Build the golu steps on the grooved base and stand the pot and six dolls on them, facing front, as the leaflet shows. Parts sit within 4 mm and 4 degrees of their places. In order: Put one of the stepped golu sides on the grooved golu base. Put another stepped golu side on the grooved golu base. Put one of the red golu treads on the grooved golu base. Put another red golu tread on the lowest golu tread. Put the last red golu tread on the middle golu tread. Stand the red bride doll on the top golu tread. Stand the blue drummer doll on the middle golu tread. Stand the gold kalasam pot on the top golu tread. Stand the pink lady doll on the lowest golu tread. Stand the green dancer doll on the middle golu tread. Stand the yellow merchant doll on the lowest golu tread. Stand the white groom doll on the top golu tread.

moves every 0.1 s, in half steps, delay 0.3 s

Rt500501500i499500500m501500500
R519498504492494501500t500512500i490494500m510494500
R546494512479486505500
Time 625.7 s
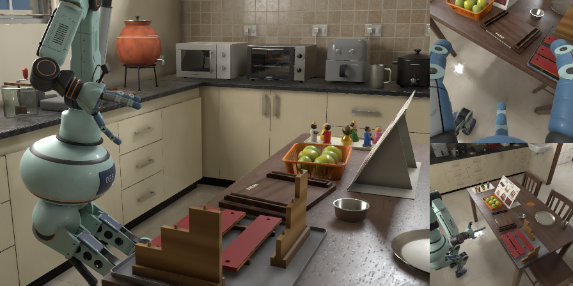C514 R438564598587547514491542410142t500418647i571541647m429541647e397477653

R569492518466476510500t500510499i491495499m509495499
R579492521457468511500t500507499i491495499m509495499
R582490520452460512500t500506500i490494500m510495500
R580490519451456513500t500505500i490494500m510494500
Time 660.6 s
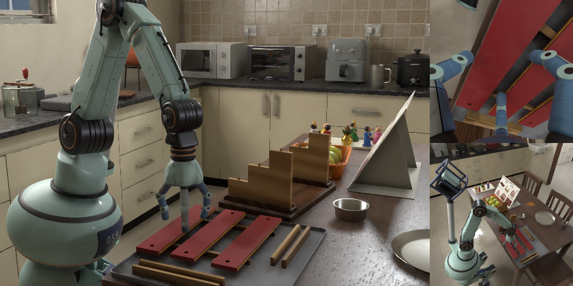C514 R479616533500600500591500458090t500447647i546526647m454526647e439491579

hold
hold
Rt500506500i494497500m505497500
Rt500508500i486493500m513493500
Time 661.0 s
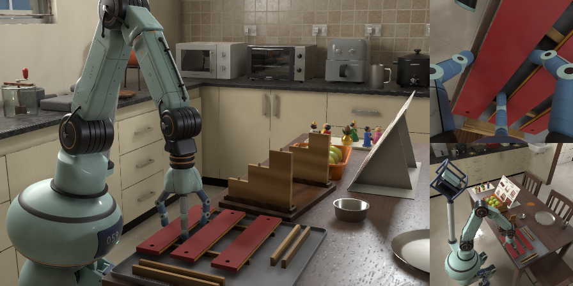C514 R479619533500600500591500458090t500447647i546526647m454526647e441492577

Ri487493500m512493500
Rt500505500i488493500m512493500
Rt500508499i488491498m511491499
Rt500511498i487489497m511490498
Rt500515497i488487495m511488497
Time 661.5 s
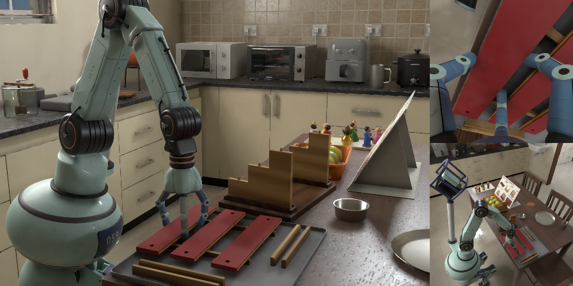C514 R479619533500600500591500458072t500452647i535522647m464522647e441492577

Rt500519496i489485495m510486496
Rt500523495i491484495m509484496
Rt500526494i494482495m508483495
hold
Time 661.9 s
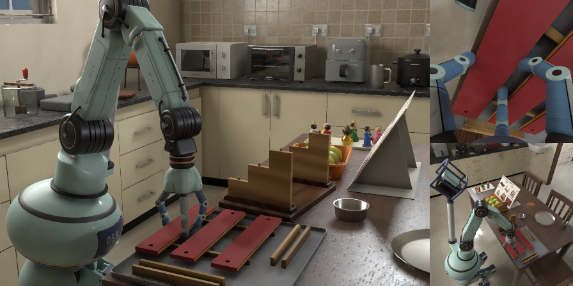C514 R479620533500600500591500458063t500450647i528519646m471519647e441492577

hold
R508472509t500506500i502499501m499498500
R516444522t500511500i504498501m498497500
R526432542500502500500t500516500i505497501m497495500
R539428558502504501500t500520498i504494500m497492499
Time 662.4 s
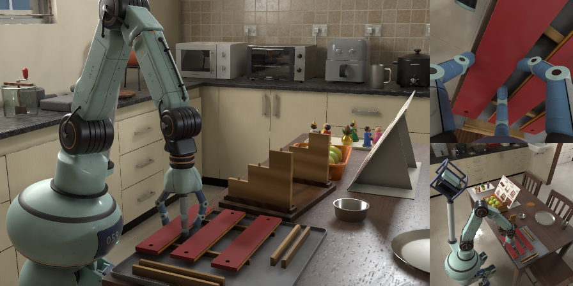C514 R479617534500600500591500458063t500450647i528518646m471519647e439491579

R548434570502504501500t500523497i504491499m497488499
R553444576500504500500t500524495i503487498m499486498
R555452580501506498500
R557458584503506500500
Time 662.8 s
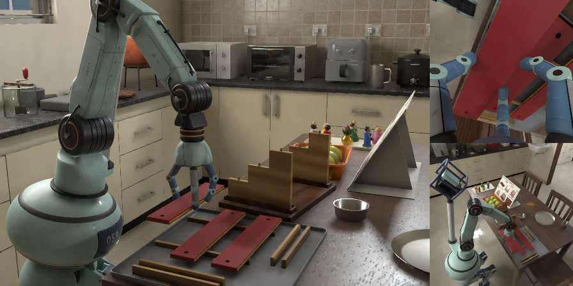C514 R487602546500600500590500456065t500452648i530521647m470521647e432487588

R560464587503506500500
R559470588501506498500
R561472589501506498500
R559474588503506500500
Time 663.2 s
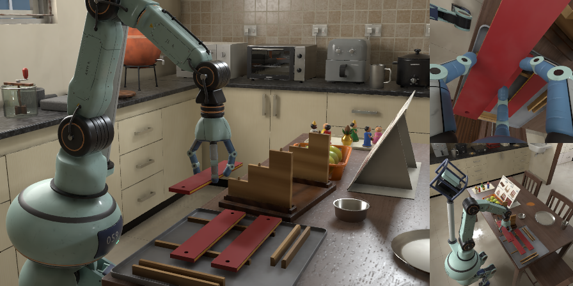C514 R499593563500600500588500452064t500453648i530521647m470521647e430486591

R561480589503506500500
R561490589503506500500
R563504591501506498500
R559520588
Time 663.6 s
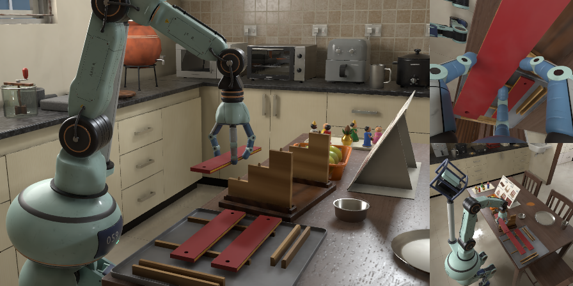C514 R512587582500600500586500448064t500453648i530521647m470521647e434488592

R555536580503504500500
R551544569
R546546546
R536540522
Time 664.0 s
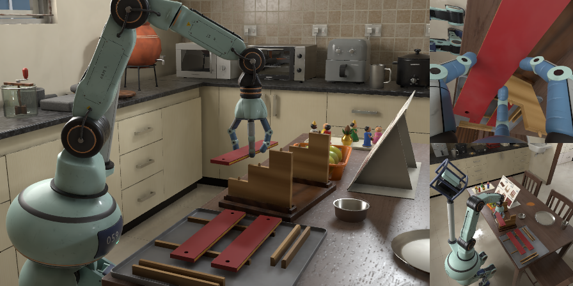C514 R525591601500600499584500445064t500453648i530521647m470521647e446492595

R519524504
hold
R500500500
hold
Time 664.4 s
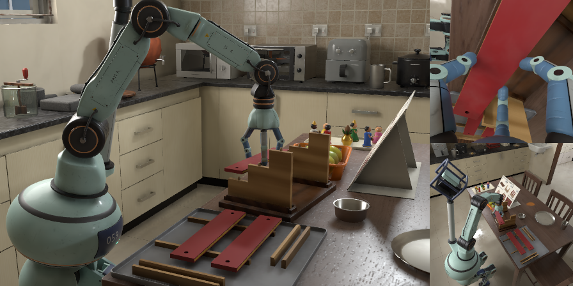C514 R533599607500600500583500445064t500453648i530521647m470521647e456497597

R501500498500502500500
R502504497
R505506496
R505508496502500501500
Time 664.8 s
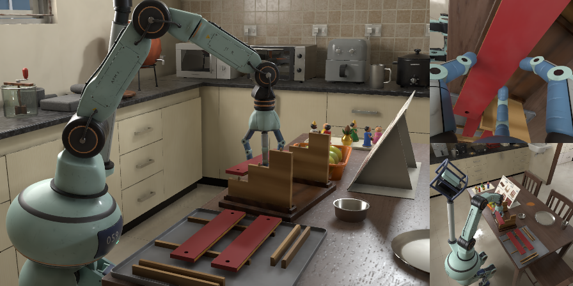C514 R533599607500600500583500444064t500453648i530521647m470521647e456497597

R503508500
R500510500
R500510500
R500510500
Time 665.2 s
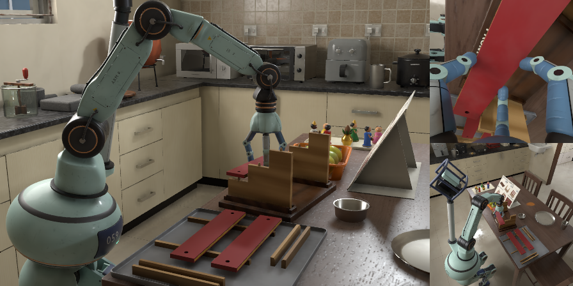C514 R534601607500600501583501444064t500453648i530521647m470521647e457498597

R500508500
R500506500
R500504500
R500504500
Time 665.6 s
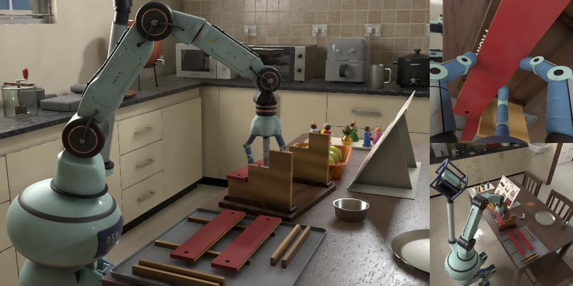C514 R534603607500600501583501444064t500453648i530521647m470521647e458499597

R500504500
R500506500
R500500500
hold
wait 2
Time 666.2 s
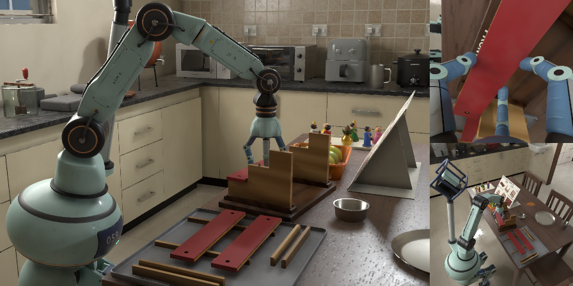C514 R534603607500600501583501444064t500453648i530521647m470521647e458499597

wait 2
Rt500487499i514508500m487508500
Rt500478498i516509501m484509501
Rt500474497i516510501m484509501
Rt500492499i513508499m486508499
Rt500509501i505501499m494502499
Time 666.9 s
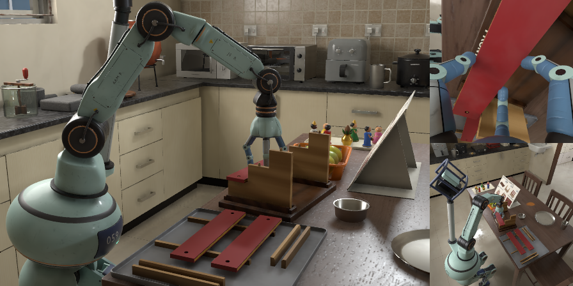C514 R534603607500600501583501444085t500442647i540525647m461525647e458499597

Rt500514501i501498499m499499499
Rt500511501i498497500m501497500
hold
Ri499499500m501498500
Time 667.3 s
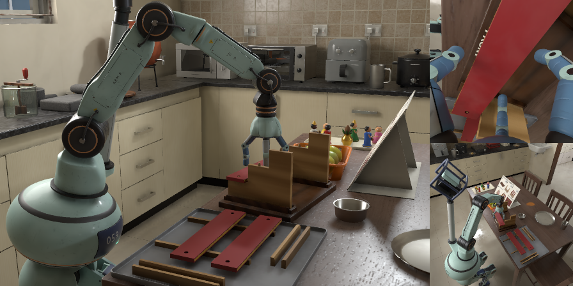C514 R534603607500600501583501444102t500440647i550530647m450531647e458499597

Rt500501500
hold
hold
R494474491t500501500i497498500m503498500
R488446479t500505500i491495500m509495500
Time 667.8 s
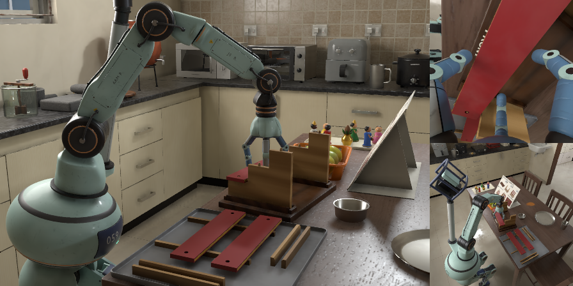C514 R534603607500600501583501444095t500446647i549528647m451528647e458499597

R475436457t500501500i498498500m502499500
R466442435500498500500t500509499i488493499m512493499
R460446423500496500500t500499500i503501500m497501500
R456452418499496502500t500497500i504502500m496502500
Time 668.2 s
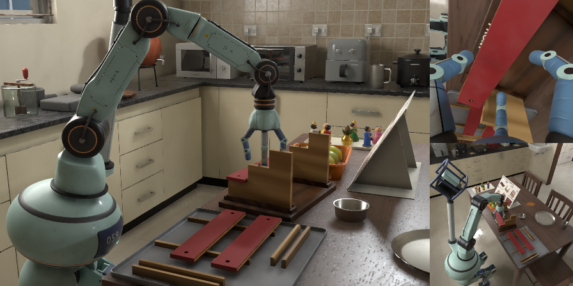C514 R531594602500600501583500444085t500448647i543525647m457525647e452495595

R455468412499494502500
R456486408499494502500
R459500403499496502500
R461512404497494500500
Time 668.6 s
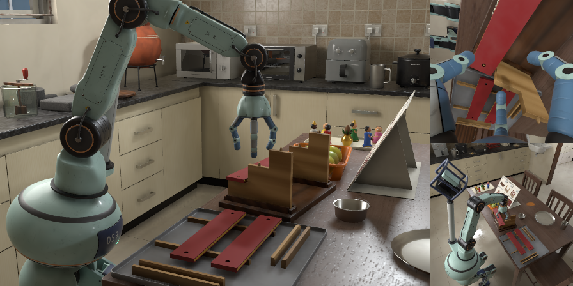C514 R521584584501600502585500447088t500448647i545526647m455526647e441490591

R464524404497494500500
R464530407497494500500
R465532405497494500500
R465534405499494502500
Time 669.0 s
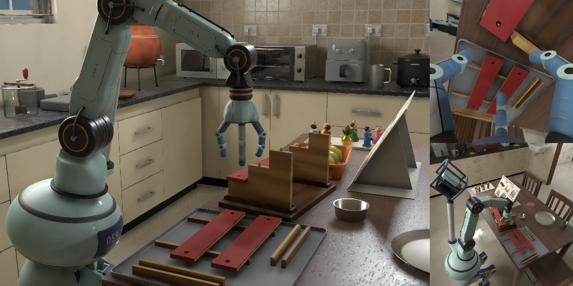C514 R512586563501600501587500451090t500447647i546526647m454526647e437489589

R466536408499496502500
R466540408497496500500
R469546418497496500500
R470554426497496500500
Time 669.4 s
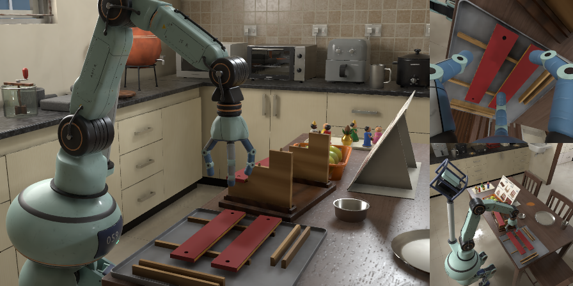C514 R505594542500600502589501454090t500447647i546526647m454526647e440491583

R480560446
R490556470497498500500
R494534488
hold
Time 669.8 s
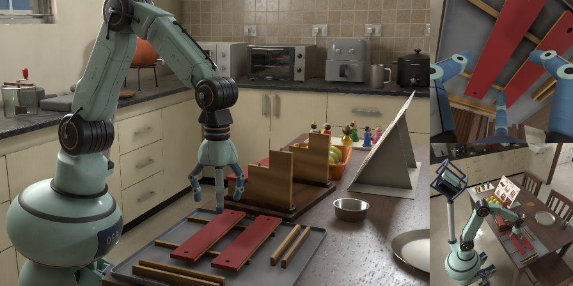C514 R498605527500600501590500457090t500447647i546526647m454526647e445495575

R500500500
hold
R502506501
R503526500502500501500
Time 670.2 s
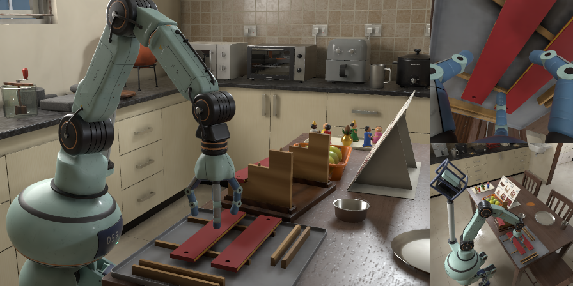C514 R498609525500600500590500457090t500447647i546526647m454526647e446496573

R504544498
R504546498
R502536501
R500520500
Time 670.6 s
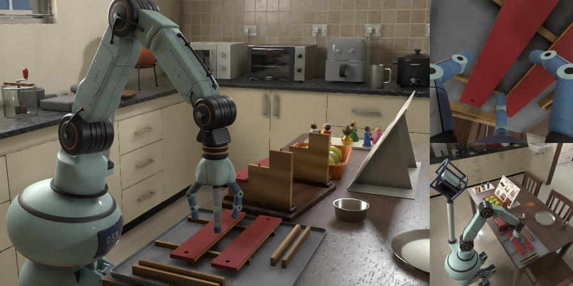C514 R498615525500600501590501457090t500447647i546526647m454526647e449498571

hold
R500500500
hold
Rt500508500i492495500m508495500
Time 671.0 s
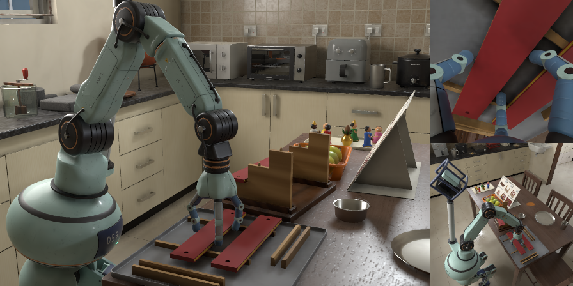C514 R498620525500600501590501457090t500447647i546526647m454526647e451500569

Ri487493500m513493500
Ri487493500m513493500
Rt500506499i488493499m512493499
Rt500509498i488491498m512491498
Rt500513498i488489497m512489497
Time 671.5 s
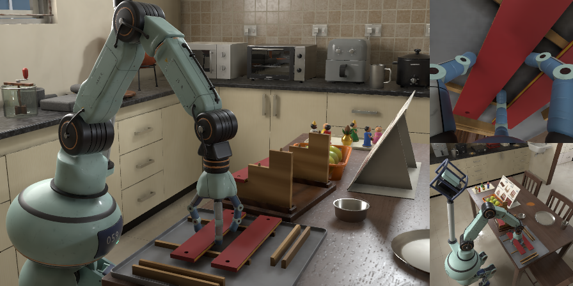C514 R499620525500600501590501457073t500451647i536522647m464522647e451500570

Rt500516498i489488497m511487497
Rt500520497i490486496m509485496
R500500500t500524496i491484496m508484496
hold
